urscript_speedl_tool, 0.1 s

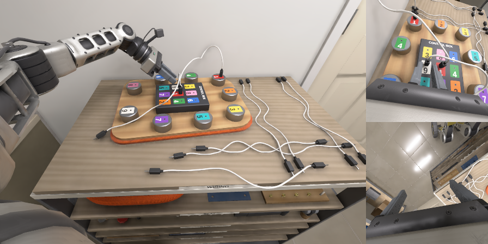R 475 131 22, 0 100 0, -90 0 44, 110. L -39 315 570, 71 70 3, 4 0 -100, 23. Base. Head 26 44. Camera 423, 0 69 73, 100 0 0

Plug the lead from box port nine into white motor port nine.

speedl(in_tool([0.000, 0.000, 0.000, 0.00, 0.00, 0.00]), a=5) # right
rq_move(0) # right
speedl(in_tool([0.018, -0.002, -0.224, -0.06, -0.01, 0.18]), a=5) # left
rq_move(202) # left
set_base([0.000, 0.000, 0.00])
set_head([0.00, 0.00])
